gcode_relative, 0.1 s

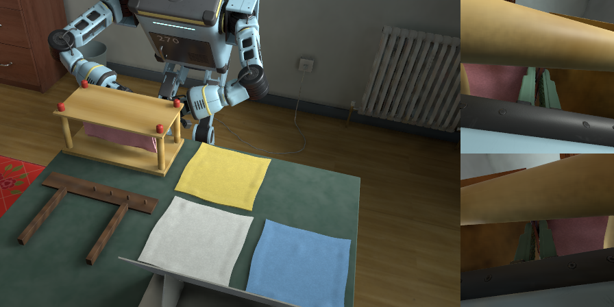R 669 -105 120, 95 -2 32, 32 0 -95, 8. L 672 95 120, 95 -2 31, -32 0 95, 8. Base. Camera 1726 567 981, -75 -15 -65, -25 97 7

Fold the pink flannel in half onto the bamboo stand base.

T1 G91 G1 X2.0 Y0.1 Z0.2 A0.0 B0.0 C0.0 S6.7
T2 G91 G1 X2.5 Y0.1 Z-0.2 A0.0 B0.0 C0.0 S6.2
